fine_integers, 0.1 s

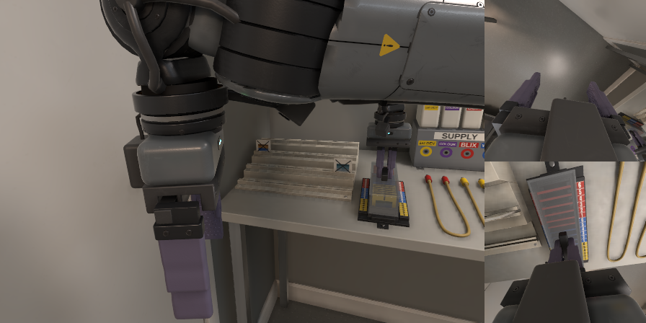R 162 -315 78, 0 0 -100, -93 36 0, 13. L 539 197 220, 0 0 -100, 0 -100 0, 94. Base. Camera 487 438 397, 4 -94 -34, -100 -2 -6
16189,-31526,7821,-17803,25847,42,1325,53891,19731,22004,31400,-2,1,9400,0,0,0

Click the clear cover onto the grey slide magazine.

16279,-31555,7021,-17784,25840,-17,28,53879,19908,22097,31416,0,0,9400,6,2,1
